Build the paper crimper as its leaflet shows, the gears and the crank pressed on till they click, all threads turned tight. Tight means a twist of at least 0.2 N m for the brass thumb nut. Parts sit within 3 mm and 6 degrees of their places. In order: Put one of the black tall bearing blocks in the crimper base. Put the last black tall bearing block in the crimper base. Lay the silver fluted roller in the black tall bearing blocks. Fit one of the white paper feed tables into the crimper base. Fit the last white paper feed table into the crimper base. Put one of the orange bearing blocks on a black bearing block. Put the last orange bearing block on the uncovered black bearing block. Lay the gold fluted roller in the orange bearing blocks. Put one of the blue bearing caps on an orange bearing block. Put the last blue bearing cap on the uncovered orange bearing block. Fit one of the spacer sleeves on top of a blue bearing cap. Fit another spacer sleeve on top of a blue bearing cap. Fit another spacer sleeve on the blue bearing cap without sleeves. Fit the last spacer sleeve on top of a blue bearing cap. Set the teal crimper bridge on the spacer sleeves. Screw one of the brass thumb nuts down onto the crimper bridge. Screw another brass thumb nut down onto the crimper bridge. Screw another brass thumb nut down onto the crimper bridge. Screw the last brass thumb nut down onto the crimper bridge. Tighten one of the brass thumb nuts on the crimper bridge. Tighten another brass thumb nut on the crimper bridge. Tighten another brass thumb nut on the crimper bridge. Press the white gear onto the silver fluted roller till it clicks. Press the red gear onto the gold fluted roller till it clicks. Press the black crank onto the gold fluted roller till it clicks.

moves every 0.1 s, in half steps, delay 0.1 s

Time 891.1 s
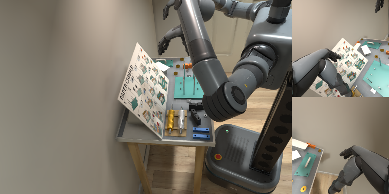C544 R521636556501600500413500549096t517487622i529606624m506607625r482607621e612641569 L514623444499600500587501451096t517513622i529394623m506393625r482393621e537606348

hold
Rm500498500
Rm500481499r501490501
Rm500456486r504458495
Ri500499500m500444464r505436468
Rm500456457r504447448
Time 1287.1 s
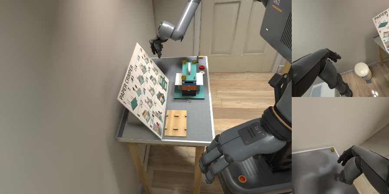C544 R491674525500600501458499591034t517521623i526572625m506572624r487540566e569579540 L531612309500600499599500512096t517513622i529394623m506393625r482393621e640583300

R454542590500494502500e489518493
R445544581500494502500
R431544566500492502500
R423546553500492500500
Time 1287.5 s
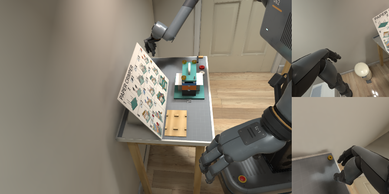C544 R480683544500600501453499588034t517521623i526572625m506572624r487540566e567583539 L531612309500600499599500512096t517513622i529394623m506393625r482393621e640583300

R429536534500494502500
R444526518500496502500
R468514506
hold
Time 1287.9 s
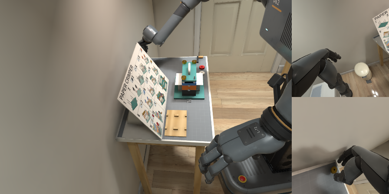C544 R466690551500600501449499586034t517521623i526572625m506572624r487540566e558595529 L531612309500600499599500512096t517513622i529394623m506393625r482393621e640583300

hold
hold
R498516500
R498530498
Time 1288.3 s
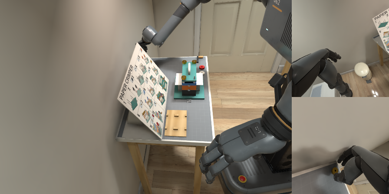C544 R466691551499600501450498586034t517521623i526572625m506572624r487540566e558596529 L531612309500600499599500512096t517513622i529394623m506393625r482393621e640583300

R498534496
R498528498
R502516500502500502500
hold
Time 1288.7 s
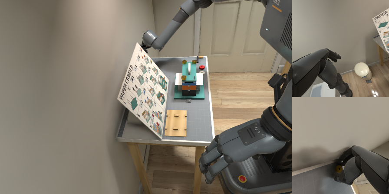C544 R466697550499600501450498586034t517521623i526572625m506572624r487540566e557600526 L531612309500600499599500512096t517513622i529394623m506393625r482393621e640583300

R500500500
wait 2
Rt500502500i500496500m500498500
Rt500504500i499494500m500495500
hold
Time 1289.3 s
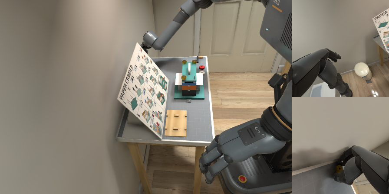C544 R466697550498600502450497586032t517522623i526570625m506572624r487540566e557601526 L531612309500600499599500512096t517513622i529394623m506393625r482393621e640583300

Rt500504500i499494500m500495500
Rt500503500i499494500m500495500
Rt500503500i499494499m500495500
Rt500503500i499494499m500495500
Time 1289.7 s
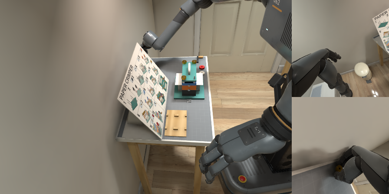C544 R466697550498600502450497586021t517526623i525563625m506565624r487540566e557601526 L531612309500600499599500512096t517513622i529394623m506393625r482393621e640583300

Rt500499500i500499499m500495500
Rm500495500
Rt500504499i500498499m500500499
Rt501511498i500496499m500499499r500500498
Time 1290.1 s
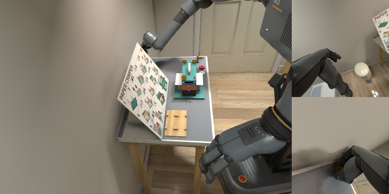C544 R466697550498600502450497586020t517525624i525561624m506561625r487540566e557601526 L531612309500600499599500512096t517513622i529394623m506393625r482393621e640583300

Rt501510498r500500497
R500496500t501510498i500496499m500497499
R504474500i500494499m500496498r500500497e504472514
R510448501r500500497e511450529
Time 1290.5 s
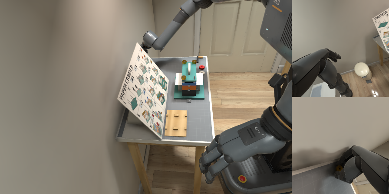C544 R466697550498600502449497586017t517528623i525561624m506562625r487541564e557599527 L531612309500600499599500512096t517513622i529394623m506393625r482393621e640583300

R525430505t501509498m500495498
R535426504t501510498r500500497
R531436505t501512497i499493497
R523454504t502513497m500495498r500501497
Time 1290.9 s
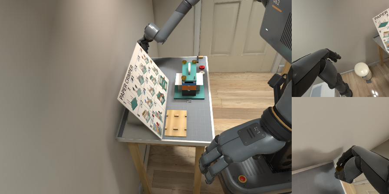C544 R470684551498600502449497586017t517528623i525561625m506562624r487541561e562589535 L531612309500600499599500512096t517513622i529394623m506393625r482393621e640583300

R510478501
R502494500r500501498
Rr500501498
hold
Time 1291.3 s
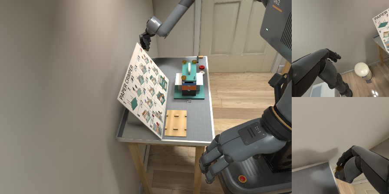C544 R473678551498600502449497586017t517528623i525561624m506562624r487542558e565584538 L531612309500600499599500512096t517513622i529394623m506393625r482393621e640583300

hold
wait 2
R502500500
hold
hold
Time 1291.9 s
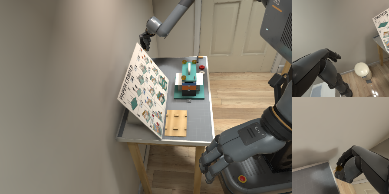C544 R474678551498600502449497586017t517528623i525561624m506562624r486542556e565584538 L531612309500600499599500512096t517513622i529394623m506393625r482393621e640583300

hold
B497500495
B487500481
R502498504 B475501462
